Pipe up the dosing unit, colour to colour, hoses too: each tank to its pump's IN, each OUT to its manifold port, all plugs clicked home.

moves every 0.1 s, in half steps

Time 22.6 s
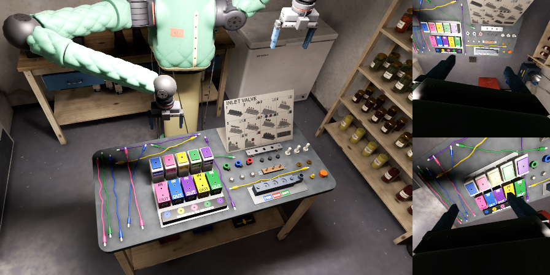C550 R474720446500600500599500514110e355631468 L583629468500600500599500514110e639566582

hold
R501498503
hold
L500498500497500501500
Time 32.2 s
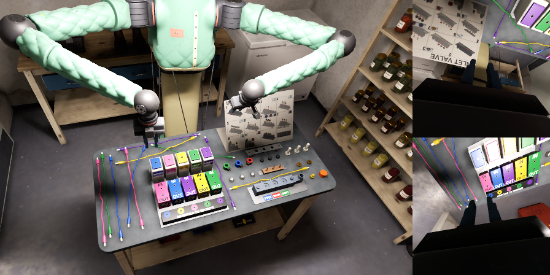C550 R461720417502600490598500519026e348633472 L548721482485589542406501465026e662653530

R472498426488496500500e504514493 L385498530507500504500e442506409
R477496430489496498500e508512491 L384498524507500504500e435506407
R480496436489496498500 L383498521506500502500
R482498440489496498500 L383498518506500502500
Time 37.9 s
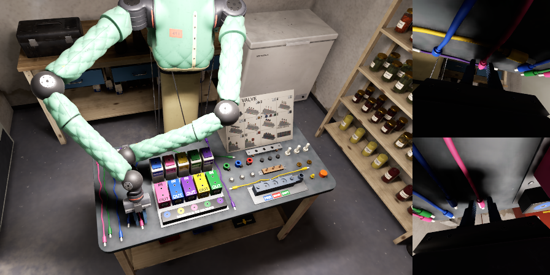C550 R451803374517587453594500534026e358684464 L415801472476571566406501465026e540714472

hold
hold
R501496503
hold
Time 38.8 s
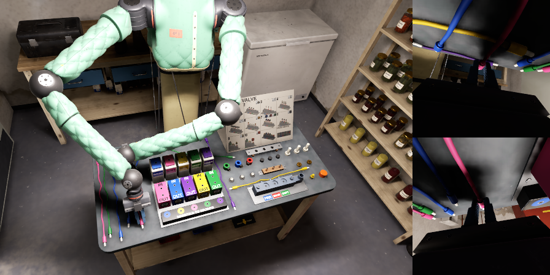C550 R451799374517587453594500534013e356682465 L415796471476571566406501465013e541711471

R500420512509500504500 L505396496489500498500
R502416508519502508500 L509390497480500494500
R502424508529504510500 L517398499473502490500
R506432506536506511500 L525410502467504488500
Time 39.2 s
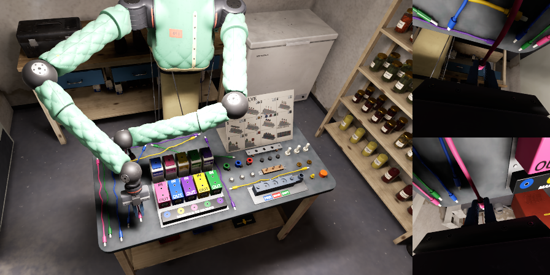C550 R451784375513592463595500533013e357669463 L417776471479580557406500465013e546693465

R506444509537506513500 L534428499464504486500
R506452516539508514500 L542440494463504487500
R505458522540510512500 L548446489463506487500
R505464525538510511500 L550454485463506487500
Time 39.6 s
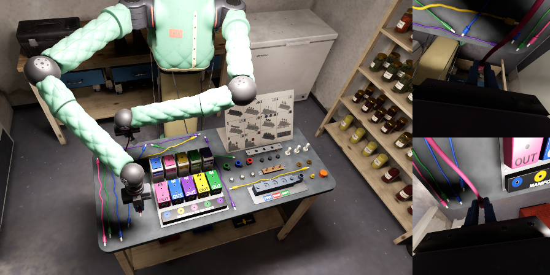C550 R451774377503599488596500527013e363663459 L424763469488593535405500469013e550669462

R504468527538510511500 L551458484463506487500
R507472526537512510500 L551466484463506487500
R507474529539512509500 L554466483462506489500
R509480530538512508500 L554472483462508489500
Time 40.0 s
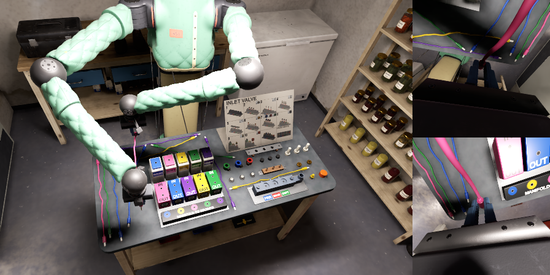C550 R452769382497599516598500520013e370662456 L435756465497600509404500472013e551649462

R509482530539512506500 L555476481463508490500
R512482532539512506500e560530477 L555480479463506490500
R512486532537512505500e559530479 L556482477463506490500
R515488536537514505500 L556486477463508490500
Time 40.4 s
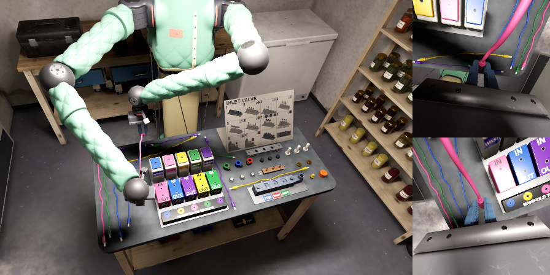C550 R454766388495591542599500511013e378665453 L446752460504598483403500477013e552633464

R515492536537514503500 L554490476463508490500
R519492536537514503500 L555492474462506492500e495468508
R520496539538514501500 L554494473461506494500e496474507
R523498541538514501500 L556498472463508495500e501480506
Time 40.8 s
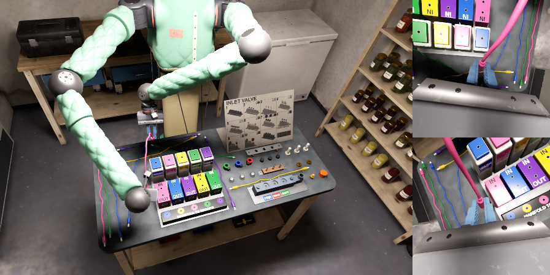C550 R458765395499576564600500501013e384671451 L457751454508590458402500482013e552624467

R527500542536516500500 L556500470464510493500
R532502545537516498500 L558502466464510493500
R535506549535518497500 L559506465464510496500e513508499
R541514554528520497500 L561514461472510499500e526516498
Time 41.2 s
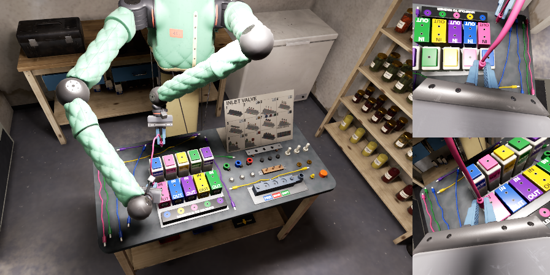C550 R464766404509557581599500490013e387681451 L468752447507577436401500489013e553622467

R544522553518520498500 L559522462481510500500e557542494
R529532536508512498500 L537532476491506499500e561572487
R513540516503506499500 L517540492e538576486
R505532503 L504532501e507552490
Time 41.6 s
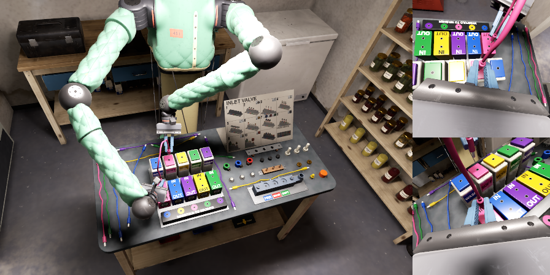C550 R470773411517550585598500480013e387687452 L476759442504571429400500494013e562632466

R501520503 L499520502e502530494
R498506503 L498508503e498516496
hold
hold
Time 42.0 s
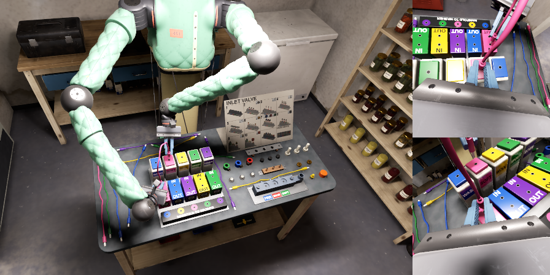C550 R469776411518550585598500480013e388689453 L476762441504571429400500494013e562635465

hold
hold
hold
R502506501 L502508501492500502500
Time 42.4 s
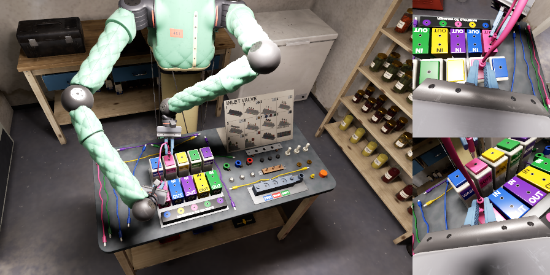C550 R470776411517550585598500480013e388689453 L476762441504571429400500494013e562635465

R502514501502500501500 L500516500484500502500
R502514501 L501518503486500500500
R502510501 L501510503
R501508503 L501508503
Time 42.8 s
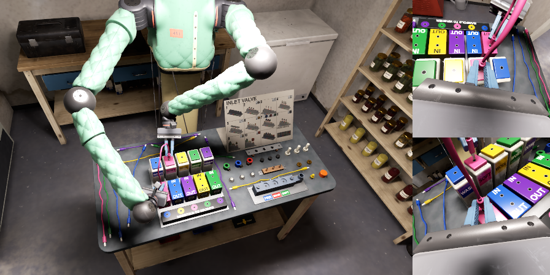C550 R470779410517549585598500480013e390691453 L476766441504565424400499494013e560640464

R501508506 L502508504
R502508504 L502510504e497512498
R501508503 L502510504
R502508504
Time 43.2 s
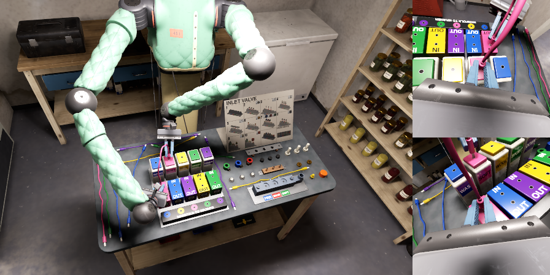C550 R469781411517549585598500480013e391693453 L476767441504564424400499494013e559642464

hold
L503504502
hold
R502502504 L503506502
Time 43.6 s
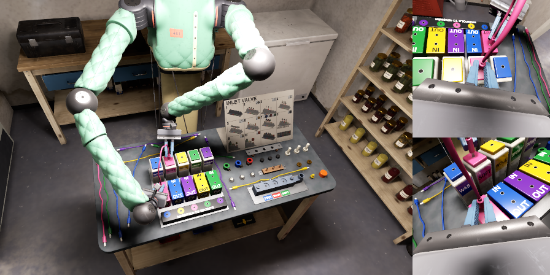C550 R469781411517549586598501480013e391693453 L476768441504564423400499494013e559642464

R502510504 L502512501
R502516504 L502518501
R502520504e533520498 L502522501
R502520504 L503520502
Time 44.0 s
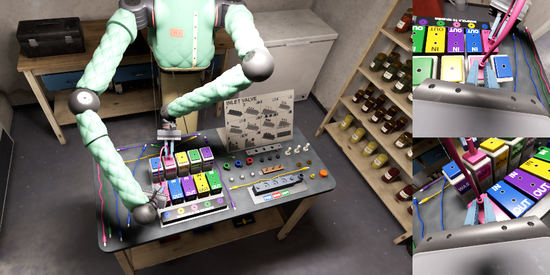C550 R469783410517548586598501480013e393694453 L476769441504563423400499494013e558644463

R501524506 L503524502
R501528506 L503528502
R501528506 L502532501
R501528506 L502536501e499520497
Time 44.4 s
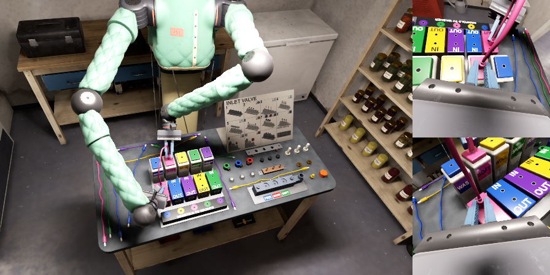C550 R469784410517548586598500480013e395696453 L476769441504562421400499494014e558645463

R501530506 L503538502
R501534506 L503538502
R501534506493500503500 L503538502
R501530506 L503530502
